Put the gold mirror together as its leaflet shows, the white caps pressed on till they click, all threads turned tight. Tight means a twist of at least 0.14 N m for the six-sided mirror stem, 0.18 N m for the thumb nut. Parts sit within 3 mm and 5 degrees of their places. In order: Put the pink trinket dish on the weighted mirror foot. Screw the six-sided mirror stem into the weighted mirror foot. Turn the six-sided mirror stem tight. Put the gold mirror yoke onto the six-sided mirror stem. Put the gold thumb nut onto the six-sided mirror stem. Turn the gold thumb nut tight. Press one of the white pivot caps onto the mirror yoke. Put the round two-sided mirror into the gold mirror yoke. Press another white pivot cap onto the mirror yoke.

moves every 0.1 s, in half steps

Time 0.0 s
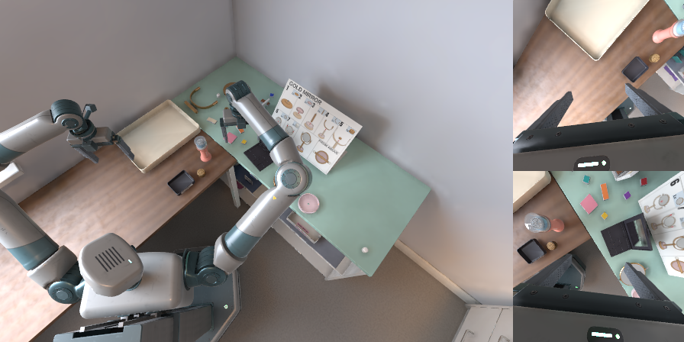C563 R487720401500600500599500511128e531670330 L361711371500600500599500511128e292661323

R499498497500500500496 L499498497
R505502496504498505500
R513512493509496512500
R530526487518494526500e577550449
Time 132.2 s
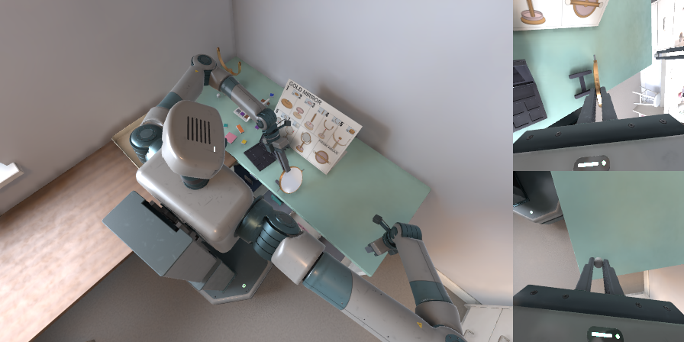C563 R622764294500600500589500545021e599658221 L538749378537582456552443437012e445679460

L499418497525500521500
L496438500515500513500
L496464500508500507500
hold
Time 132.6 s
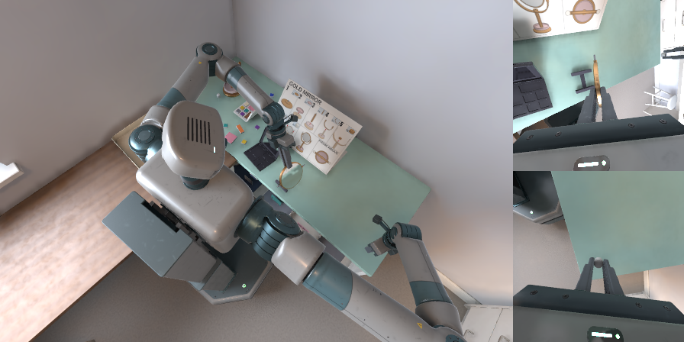C563 R622764294500600500589500545021e599658221 L538740378530588464556453432011e454664458

hold
hold
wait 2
L489490512503504499500e492486502
L478480527506510501500e480476507
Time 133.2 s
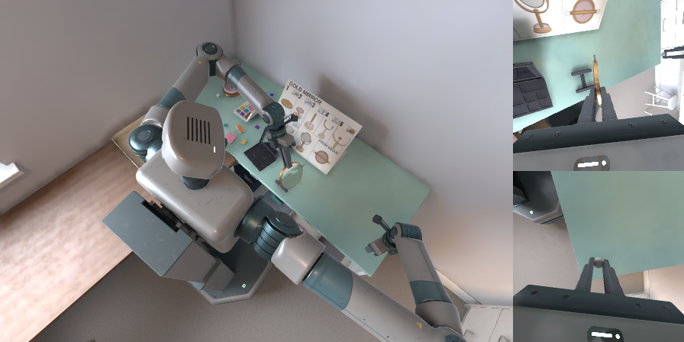C563 R622764294500600500589500545021e599658221 L537739379529589464556454431011e455663458

L457464556512520502500e459454511
L439452580518530505500
L425442600522536506500
L419436608523540508500
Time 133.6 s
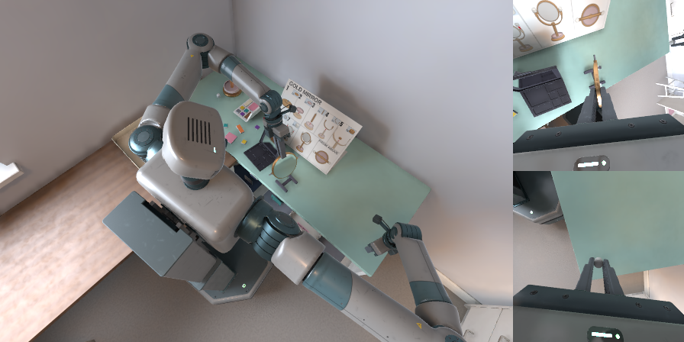C563 R622764294500600500589500545021e599659221 L530733390523592469546461420011e446655460

L414434612523542508500
L416432613522544510500e425444506
L414432617521546512500
L413430618520546514500
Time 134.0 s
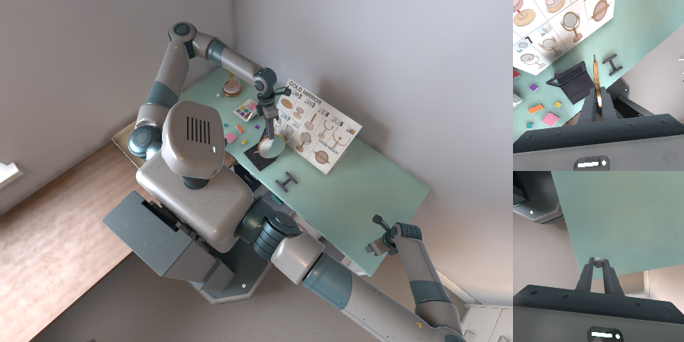C563 R622764294500600500589500545021e599658221 L518724406513596475529473408011e433646462

L413432618518544513500
L417436619516542512500
L424442623513536510500e437474497
L430450628509532508500e440480496
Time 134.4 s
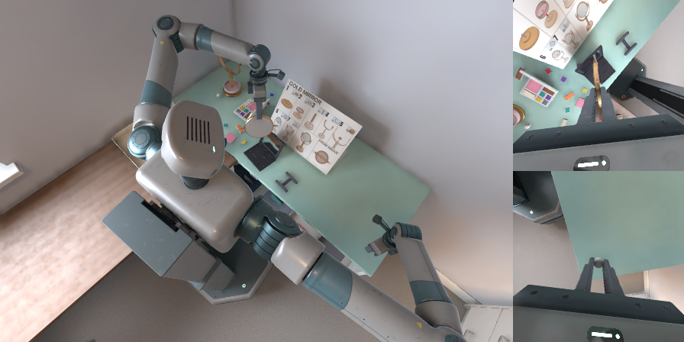C563 R622764294500600500589500545021e599658221 L503712429500599484504484401011e421641462

L435454636509528505500
L435458640507524504500
L437460641507522504500
L438460639505522503500
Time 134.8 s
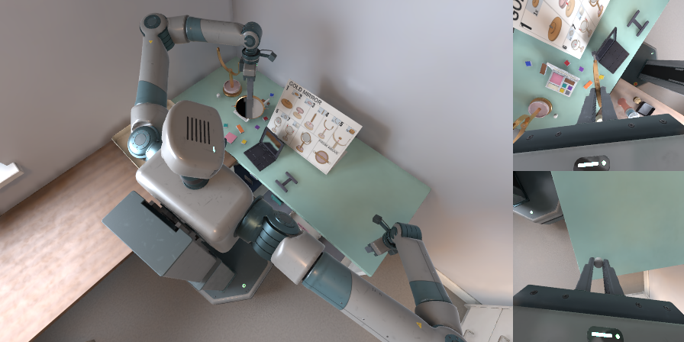C563 R622764294500600500589500545021e599658221 L494705451496599488490488401011e411640461

L439462640505522503500e470496497
L438460642505522503500e477492496
L438460642507522504500e486492497
L438462639507522504500e495492497
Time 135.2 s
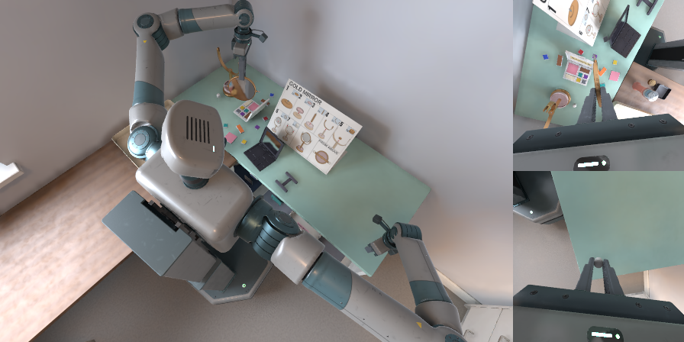C563 R622764294500600500589500545021e599658221 L485699474493599491478490403011e406639461

L439462638507522504500
L439462638505522503500
L438460639505522503500
L439460640505522503500
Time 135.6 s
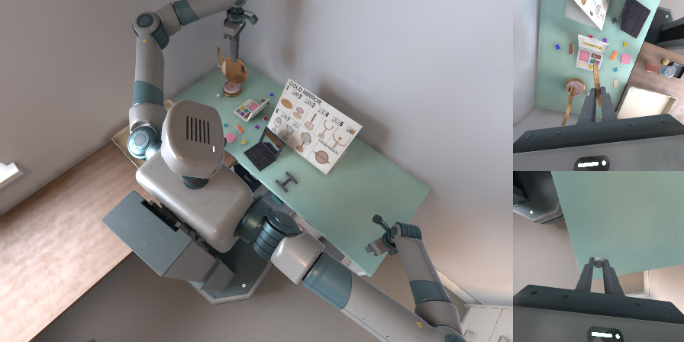C563 R622764294500600500589500545021e599658221 L475693497491599494465491407011e407638461

L439462640507524504500e550486501
L441470637505526503500e563486499
L451490628506534494500
L460516615505542487500
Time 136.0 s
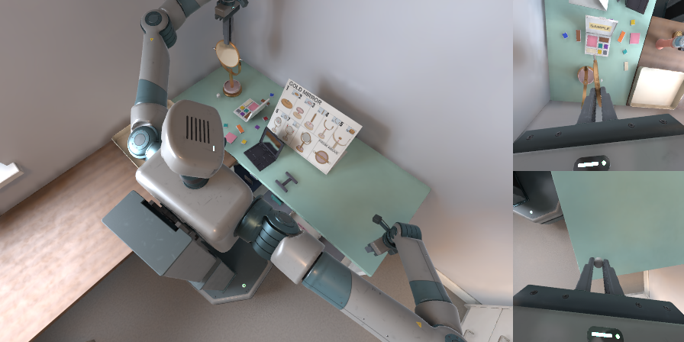C563 R622764294500600500589500545021e599658221 L467688519490599497452493413011e415637461

L474548591504544481500
L483566566504540481500
L492562539503526486500
L494546519
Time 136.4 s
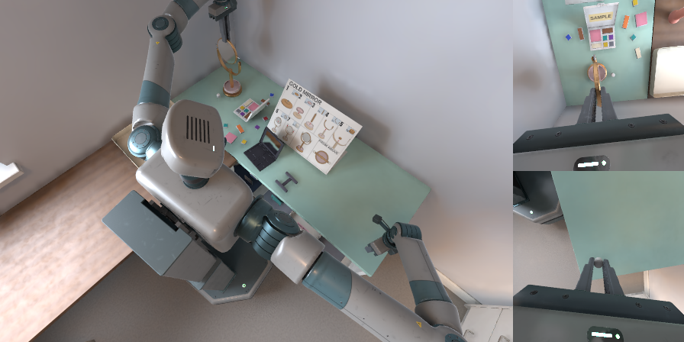C563 R622764294500600500589500545021e599658221 L464697532500600499433499426011e417643462

L497524505502506497500
hold
hold
hold
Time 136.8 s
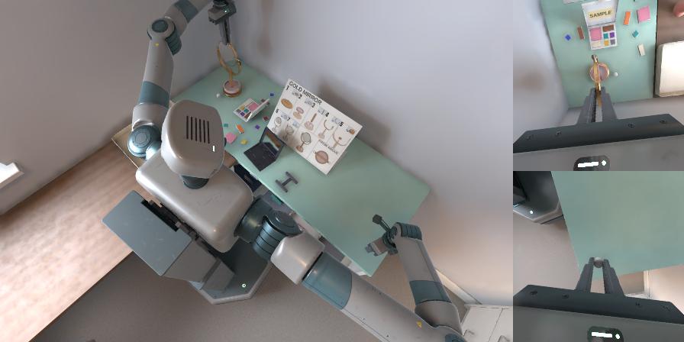C563 R622764294500600500589500545021e599658221 L464700533502600500431501427011e416645462

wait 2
L497498501501500503500
L497500501502498505500
L498504499505500507500
L500506496507500508500
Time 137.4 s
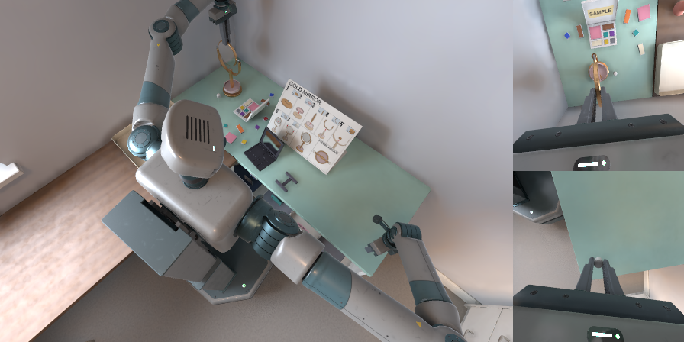C563 R622764294500600500589500545021e599658221 L464701533499600501432500427011e417645462

L501506494508500507500
L502506492506500506500
L503506490504500505500
L503504490503500504500
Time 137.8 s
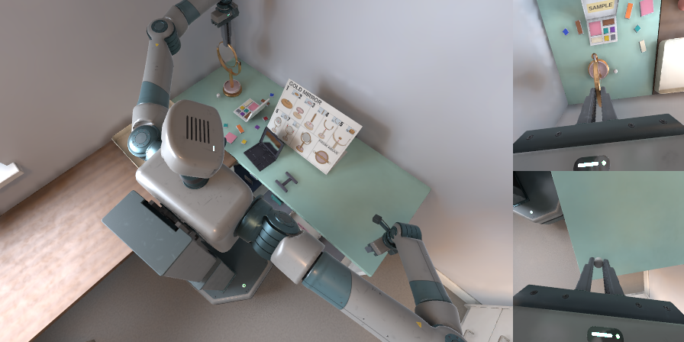C563 R622764294500600500589500545021e599658221 L465702533496600505432501427011e416645463

L501504494499500502500
L497506496497500498500
L497508498496500495500
L493510501494500494500
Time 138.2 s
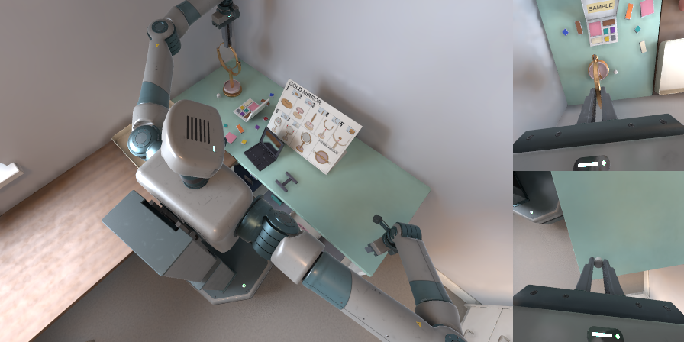C563 R622764294500600500589500545021e599658221 L466703532496600504432500427011e415646463

L492510502494500494500
L492510502496500495500
L494510499496500495500
L494510499
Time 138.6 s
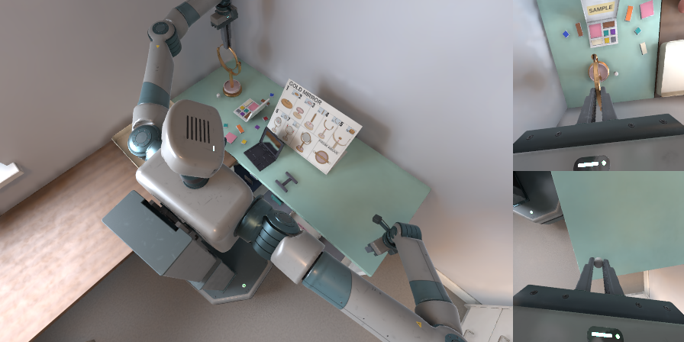C563 R622764294500600500589500545021e599658221 L465706533499600501432500427011e415647463

L494508499
L497508498497500498500
hold
L498500499500500500500
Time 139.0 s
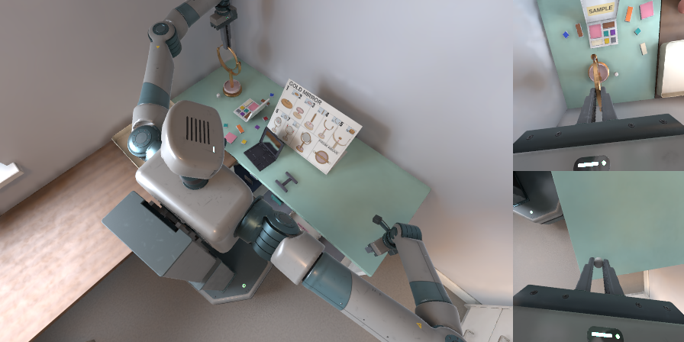C563 R622764293500600500589500545021e599658221 L465706533500600501431500427012e416648463

L498500499500500500500
hold
hold
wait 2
L497500498500500500510
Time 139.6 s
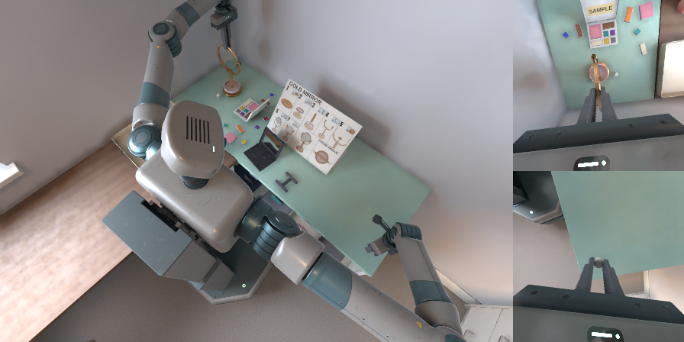C563 R622764294500600500589500545021e599658221 L465706533500600501432500427011e416648463

L497500498500500500503
L497500498500500500522
hold
hold
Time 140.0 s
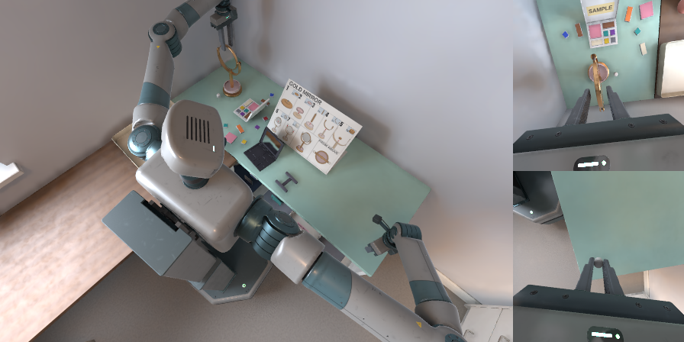C563 R622764294500600500589500545021e599658221 L464706533499600501432500427040e416648463

hold
L498494499
L497482498498498499500
L490468494498492499500
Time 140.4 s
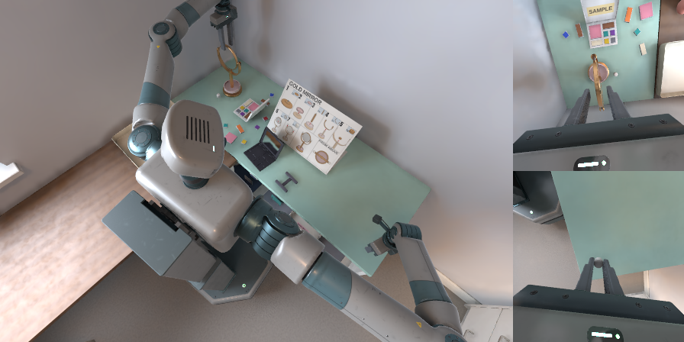C563 R622764294500600500589500545021e599658221 L464705533500600500432500427040e416648463

L473454483497474498500
L453454474494452499500
L433482460491428495500
L424522455491412491504e383516487
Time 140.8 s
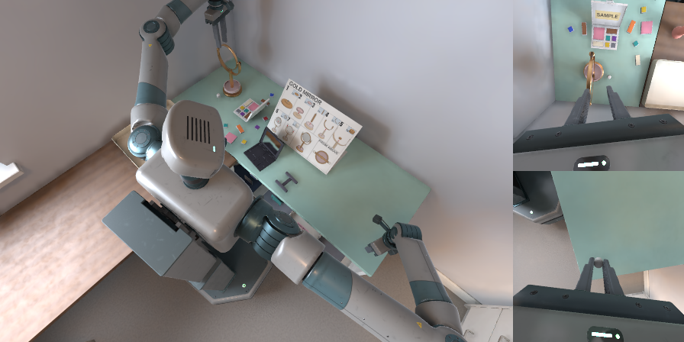C563 R622764294500600500589500545021e599658221 L457699528502600497456498410040e409645462

L426568456492410486500
L439602461495418484500
L453628469498434483500
L466640474500450484500
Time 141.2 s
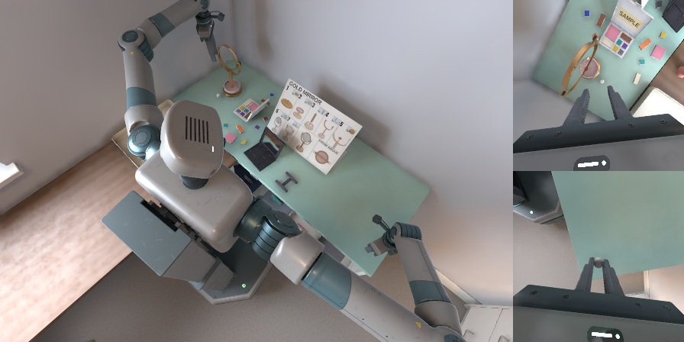C563 R622764294500600500589500545021e599658221 L447716523511599499499499400044e387653459

L474644481502462485500e428566480
L478644483503470486500e444558482
L479646484503474486500e452552482
L479648484503478486500
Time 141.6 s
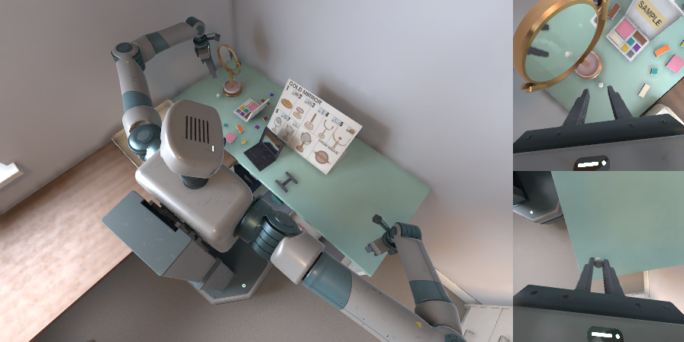C563 R622764294500600500589500545021e599658221 L444741521518598502516499401044e376663456

L480642486503478486500
L482630487504480489500
L485602489503484490500
L489572491504488493500
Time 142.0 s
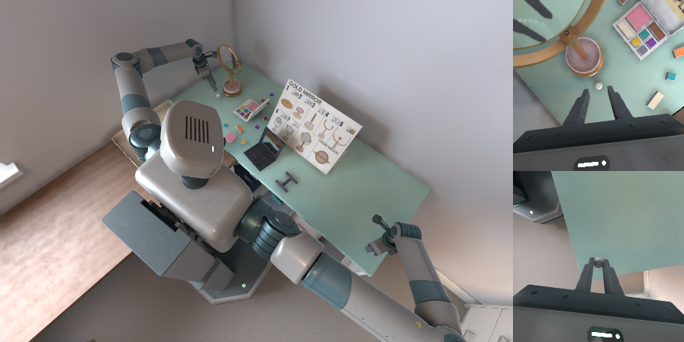C563 R622764294500600500589500545021e599658221 L441761519524597506527500404044e371672454

L491538495
hold
hold
hold
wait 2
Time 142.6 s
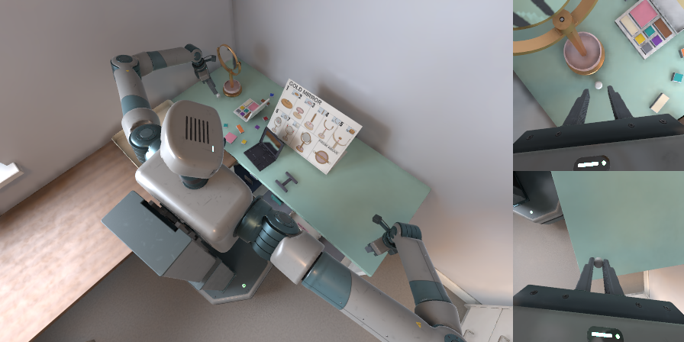C563 R622764294500600500589500545021e599658221 L441765518525597508529500404044e370674453

L501498498
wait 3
L503510499
L507526499
L512548502
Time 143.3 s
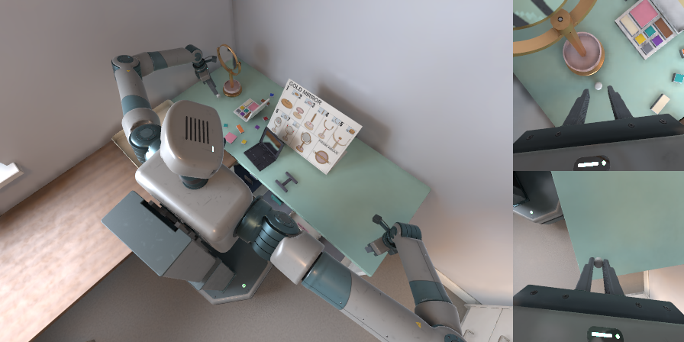C563 R622764294500600500589500545021e599658221 L441766518525597508529500404044e370675453

L516560504
L514554503500500500500
L511538501
L504520500500500500500
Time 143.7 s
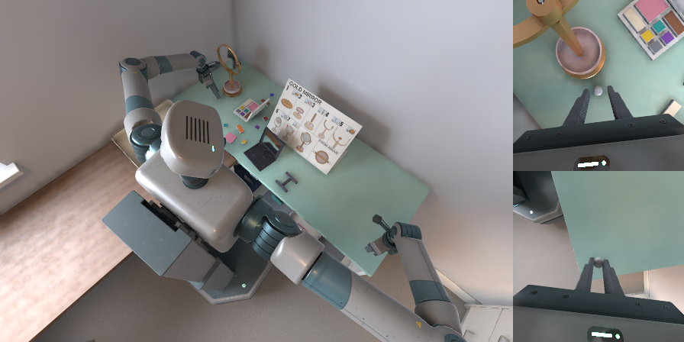C563 R622764294500600500589500545021e599658221 L444775519525597507529500404044e375679454

hold
hold
hold
L498498499500500500465
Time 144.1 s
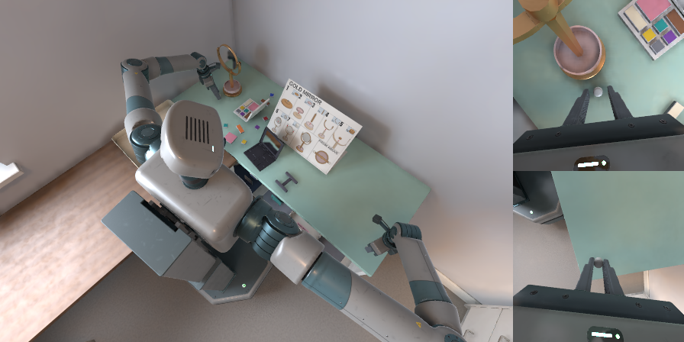C563 R622764294500600500589500545021e599658221 L444777519525597507529500404044e375679455

hold
L498498499
Le507494504
hold
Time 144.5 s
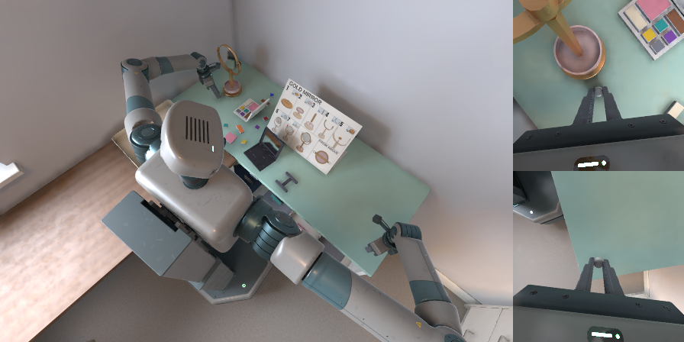C563 R622764294500600500589500545021e599658221 L444777519525597507529500404021e376679455

hold
L498494499
L498474499
L498452499
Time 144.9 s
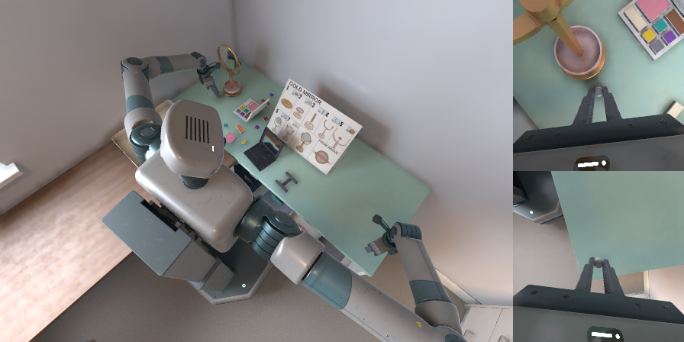C563 R622764294500600500589500545021e599658221 L444776519525597507529500404021e376678455

L498432499
L499428497
L498446499
hold
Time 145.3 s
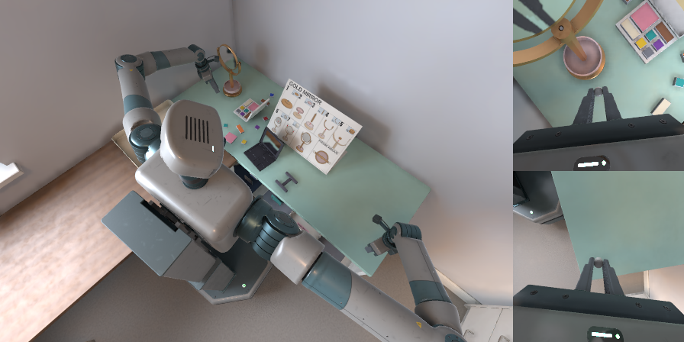C563 R622764294500600500589500545021e599658221 L444765519525597507529500404021e373674454

hold
hold
hold
L499480502497488501500
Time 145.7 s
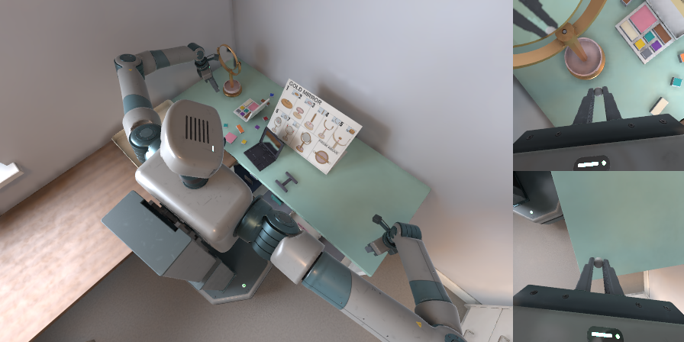C563 R622764294500600500589500545021e599658221 L444764519525597507529500404021e373674454

L497458505495472504500
L495420513490442510500
L493388521485416514500e530446517
L489364533484394516500e546434521
